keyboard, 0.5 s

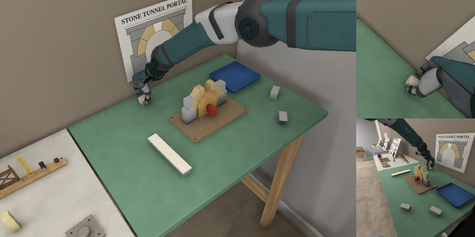R -158 637 786, -4 100 -4, -65 0 76, 11, tips 15 29 124, 16 65 125, 7 44 71. Base. Camera 655, -4 69 73, 100 5 0

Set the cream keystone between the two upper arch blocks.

> d2 f1 k9 e22 j17 x11
